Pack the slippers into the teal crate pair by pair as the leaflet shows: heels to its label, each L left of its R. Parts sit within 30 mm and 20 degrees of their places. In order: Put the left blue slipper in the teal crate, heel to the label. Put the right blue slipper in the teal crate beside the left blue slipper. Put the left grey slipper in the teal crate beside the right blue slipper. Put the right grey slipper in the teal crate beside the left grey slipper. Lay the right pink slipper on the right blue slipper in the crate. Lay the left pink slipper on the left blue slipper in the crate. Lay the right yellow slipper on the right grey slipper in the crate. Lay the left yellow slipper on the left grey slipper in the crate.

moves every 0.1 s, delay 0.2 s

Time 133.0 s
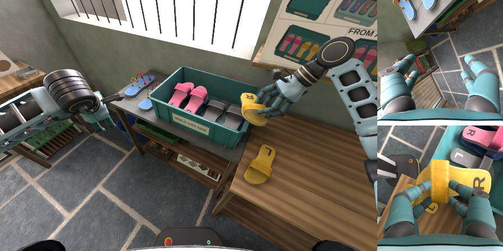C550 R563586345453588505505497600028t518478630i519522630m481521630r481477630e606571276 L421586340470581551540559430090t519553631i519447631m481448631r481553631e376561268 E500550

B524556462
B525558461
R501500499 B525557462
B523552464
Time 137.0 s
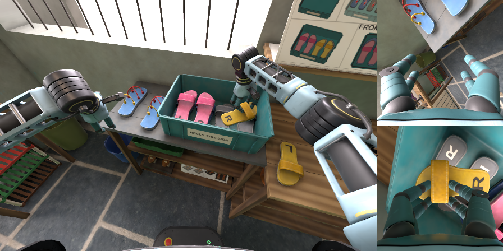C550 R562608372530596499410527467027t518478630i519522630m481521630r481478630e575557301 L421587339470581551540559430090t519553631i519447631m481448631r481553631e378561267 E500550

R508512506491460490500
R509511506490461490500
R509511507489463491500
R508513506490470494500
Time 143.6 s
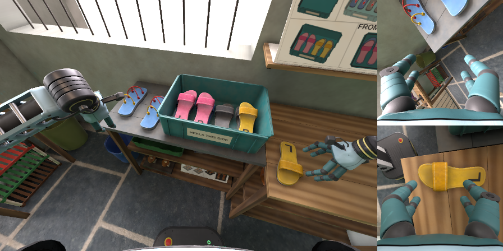C550 R611620308466593514538500592085t518450631i519551631m481550631r481450631e624543228 L421587340470581551540559430090t519553631i519447631m481448631r481553631e378561268 E500550

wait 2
R496519500t500511500i500489500m500489500r500511500
R493537502
R491544502t500511500i500489500m500489500r500511500
R492537502t500511500i500489500m500489500r500511500
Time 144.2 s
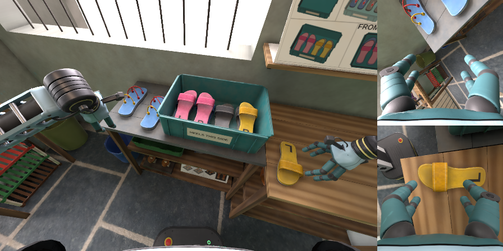C550 R610621308466593514538500592082t518451632i519549631m481549631r481451631e624543229 L421587340470581551540559430090t519553631i519447631m481448631r481553631e378561268 E500550

R495522500t500511500i500488500m500489500r500511500
R497510499t500512500i500488500m500488500r500512500
Rt500512500i500488500m500488500r500512500
Rt500511500i500487500m500487500r500513500
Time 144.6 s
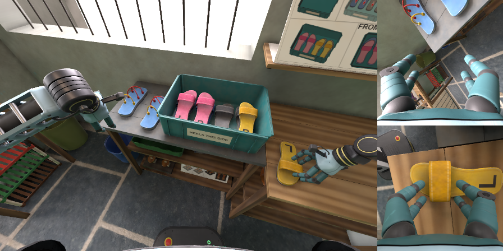C550 R608635309466593514538500592053t518466632i519535631m481535632r481465632e624547234 L421587340470581550540559430090t519553631i519447631m481448631r481553631e377561268 E500550

Rt500501499i500494499m500494499r500506499
Rt500504499i500496499m500496499r500503499
Rt500507497i500491497m500491497r500508497
Rt500512497i500486496m500487496r500514496
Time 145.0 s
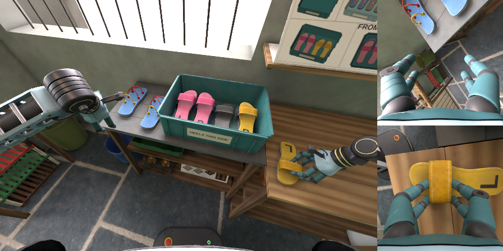C550 R608635309466593514538500592037t518474632i519527632m481527632r481474632e624547234 L421587340470581551540559430090t519553631i519447631m481448631r481553631e378561268 E500550

Rt500512496i500484495m500485495r500516495
R500498499500499500500t500511497m500485496
R501490500500498500500r500514496
R503481502499496500500t500508498i500488497m500488497r500512497
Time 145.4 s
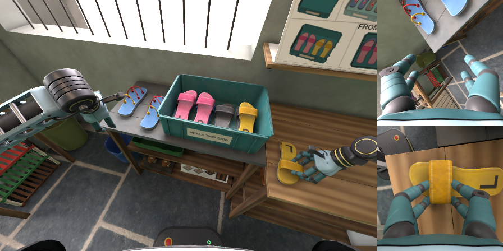C550 R608636309466593514538500592033t518476631i519525631m481526631r481476631e624547234 L421587340470581551540559430090t519553631i519447631m481448631r481553631e378561268 E500550

R507469506499492500500t501506499i500490498m500490498r500509498
R512461510499486499500
R517452515501479498500t500507498i500488496m500489497r500510497
R519446519502473496500t500508498i500486496m500487497r500512497
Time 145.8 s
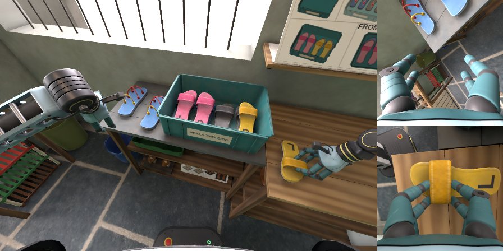C550 R609629310466593511532501595032t518477631i519525631m481525631r481476631e624546234 L421587340470581551540559430090t519553631i519447631m481448631r481553631e378561268 E500550

R519443522503469495500t500509497i500485495m500486496r500513496
R517443523503466494500t500508498i500486496
R511446525504463493500
R505450527505461492500
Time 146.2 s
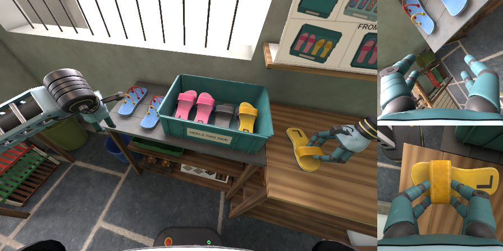C550 R616611317468595503501498600031t519478630i519524631m481524631r481477630e624548238 L421587340470581551540559430090t519553631i519447631m481448631r481553631e378561268 E500550

R498456528506459490500e493504540
R492461528506459489500e490500539
R486467528506459487500e489497538
R482471528505459486500
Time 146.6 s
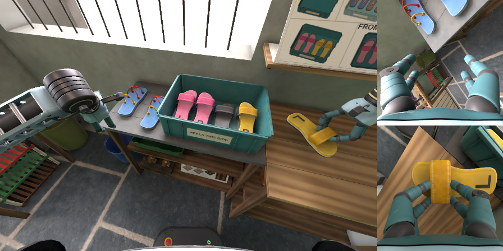C550 R619596324476597496461494592030t518478630i519524631m481524631r481477630e623551251 L421587340470581551540559430090t519553631i519447631m481448631r481553631e377561268 E500550

R477475528504458486500
R474478528503458485500
R471482528501459484500
R469484528500460483500
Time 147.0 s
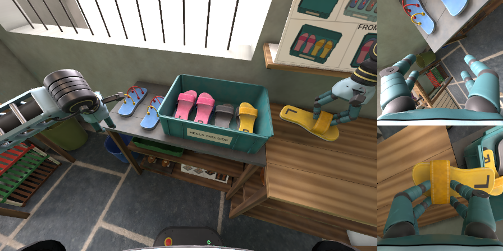C550 R613585336496600494417500556029t518479630i519523631m481523631r481478630e619550263 L421587340470581550540559430090t519553631i519447631m481448631r481553631e378561268 E500550

R466487528498460483500e478490534 Le501500501
R465489526497462483500e477485531
R469491522496467485500e478482527
R475494517496474487500e481485521
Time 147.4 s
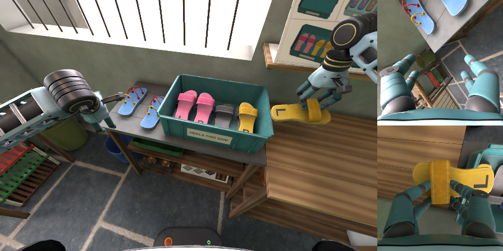C550 R603580346518598496402519511028t518479630i519523631m481523631r481478630e612549275 L421587339470581550540559430090t519553631i519447631m481448631r481553631e378561268 E500550

R484496510497484492500e487491513
hold
hold
R500500499501500500500
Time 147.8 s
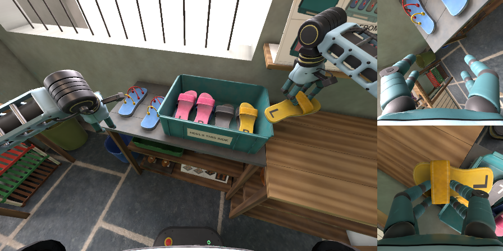C550 R596578351532595499407532483028t518479630i519523630m481523631r481478630e606544283 L421587339470581550540559430090t519553631i519447631m481448631r481553631e378561267 E500550

hold
R500499499
B500501500
B502509500
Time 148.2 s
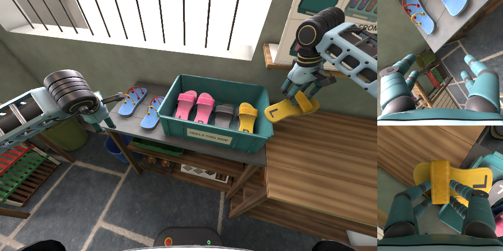C550 R595578352533594500407533481028t518479630i519523630m481523630r481478630e606543283 L421587339470581551540559430090t519553631i519447631m481448631r481553631e378561267 E500550

B506523500
B511537499
B513547499
B513550500
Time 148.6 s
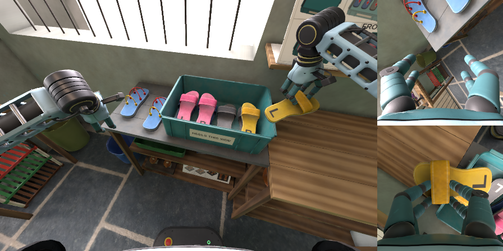C550 R594579352532595500407532482027t518479630i519523630m481523630r481479630e605543283 L420587340470581551540559430090t519553631i519447631m481448631r481553631e377561268 E500550

B512546500
B510535499
B506520499
hold
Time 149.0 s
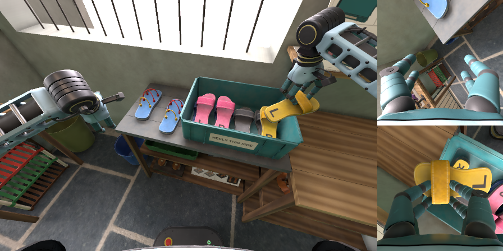C550 R596578352534594500407533481027t518479630i519522630m481522630r481479630e610543282 L422588339471581550541558430090t519553631i519447631m481448631r481553631e382561266 E500550

hold
hold
hold
hold
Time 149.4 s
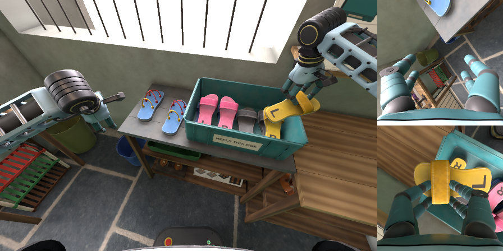C550 R595578352533594500407532482027t518479630i519522630m481522630r481479630e605543283 L421587339470581551540559430090t519553631i519447631m481448631r481553631e377561268 E500550

hold
hold
hold
R493508508500492498500
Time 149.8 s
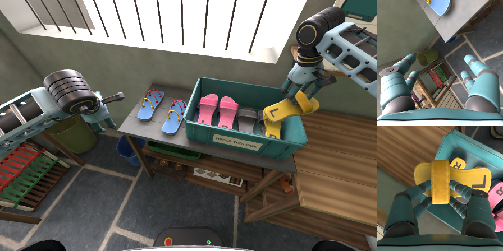C550 R595578352533594500407533481027t518479630i519522630m481522630r481479630e606543283 L421587339470581550540559430090t519553631i519447631m481448631r481553631e378561267 E500550

R483518518500483495500
R473529528499474492500
R467535534499469490500
R465540536497466488500
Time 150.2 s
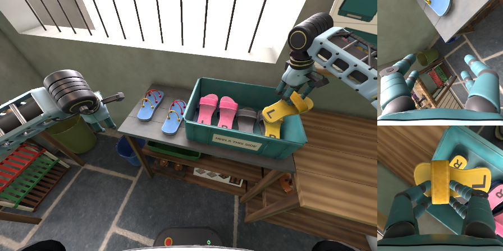C550 R592582356536593504411535471027t518479630i519522630m481522630r481479630e604544285 L421587339470581551540559430090t519553631i519447631m481448631r481553631e378561268 E500550

R465541535496465488500
R466544533493464489500
R467545529490465490500
R471546522486467494500
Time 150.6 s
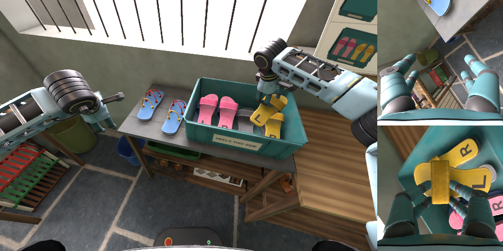C550 R581596369545588515435544438027t518479630i519522630m481522630r481479630e595548292 L421587339470581550540559430090t519553631i519447631m481448631r481553631e378561267 E500550

R476544514483470498500
R483539507484478501500
R490533503487486502500
R496526500492493502500
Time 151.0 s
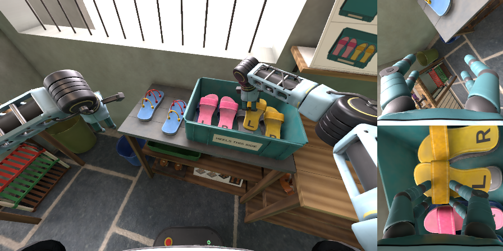C550 R572612377544588516466533412027t518479630i519522630m481522630r481479630e583554299 L421587339470581550540559430090t519553631i519447631m481448631r481553631e378561267 E500550

R499519499
R500511499
R500505499
hold
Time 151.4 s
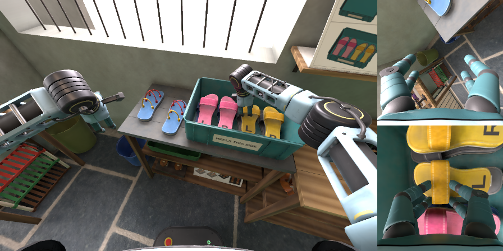C550 R570620377541590511473523407027t518479630i519522630m481522630r481479630e576558301 L421587339470581550540559430090t519553631i519447631m481448631r481553631e378561267 E500550

hold
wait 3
R501498498i500488496r500510498
hold
hold
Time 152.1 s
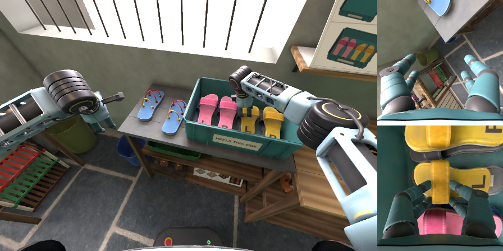C550 R570622377541591511474524407027t518479630i519522630m481522630r481479630e576559301 L421587339470581550540559430090t519553631i519447631m481448631r481553631e378561267 E500550

R501499498
hold
hold
hold
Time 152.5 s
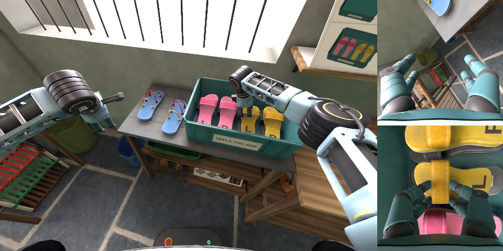C550 R570621377541591511474524407027t518479630i519522630m481522630r481479630e576559301 L421587339470581551540559430090t519553631i519447631m481448631r481553631e378561267 E500550

Rt500503499i500494498m500494498r500505498
R500498499t500499500i500501500m500501500r500499500
Rt500498500i500502500m500502500r500498500
R500497499t500496500i500504500m500504500r500496500
R501497498t500489500i500510500m500511500r500489500
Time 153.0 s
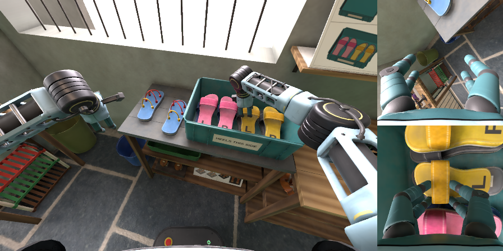C550 R570621377541591511474524407029t518478630i519524630m481523630r481477630e576559301 L421587339470581551540559430090t519553631i519447631m481448631r481553631e378561267 E500550

R500496498t500474500i500523500m500522500r500477500
R499491497t500474500i500524500m500524500r500475500
R497484495501499500500t500482500i500518500m500518500r500481500e507491498
R497475489504498501500m500510500e522485494
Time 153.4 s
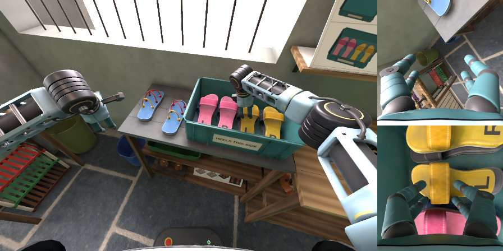C550 R570620377541591511474524406060t518461631i519537631m481537631r481464631e576559301 L421587339470581551540559430090t519553631i519447631m481448631r481553631e378561267 E500550

R497468483507497503500
R500465475509495507500
R503464468511493510500
R506464461511491513500
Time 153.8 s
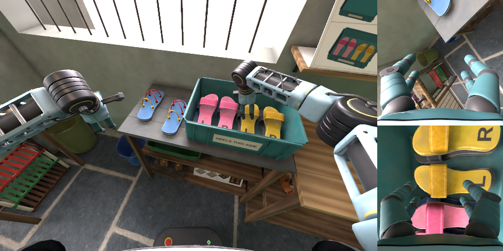C550 R568612374539590518476529407085t518449631i519550631m481550631r481450631e583554298 L421587339470581550540559430090t519553631i519447631m481448631r481553631e378561267 E500550

R507464456510490515500
R507466450508489519500
R507470445506488521500
R506476440503488523500
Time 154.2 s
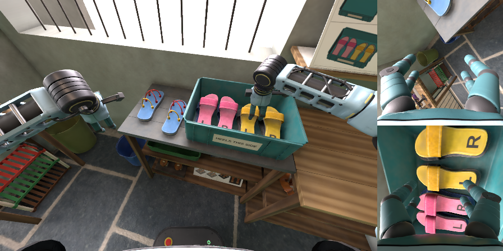C550 R569599361522591534481538410085t518449631i519550631m481550631r481450631e603550286 L421587339470581551540559430090t519553631i519447631m481448631r481553631e378561267 E500550

R506482438500487524500
R504487438498487525500
R504491440497488524500
R503494448496489521500
